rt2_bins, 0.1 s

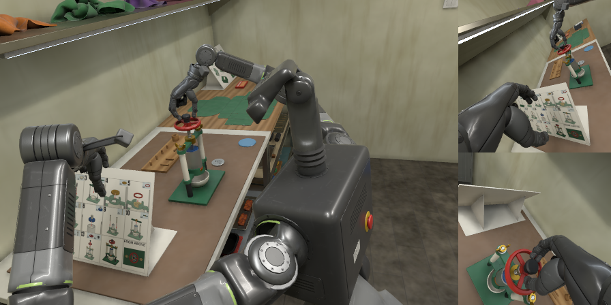R 594 -235 324, -1 -1 -100, 76 65 -2, 36, tips 15 21 125, 24 72 125, 7 72 126, -10 40 65, -22 39 58. L 440 235 384, 22 -20 -95, -71 64 -30, 66, tips 15 -6 124, 24 -87 125, 7 -88 125, -10 -41 66, -21 -39 60. Base. Camera -140 557 736, 51 -72 -48, -84 -53 -10

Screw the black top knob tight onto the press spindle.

0 128 128 128 128 128 167 185 128 130 128 128 127 128 128 126 128 128 128 128 128 128 128 128 128 128 128 128 128 79 128 128 128 128 128 128 128 128 128 128 128 128 128 128 128 128 128 128
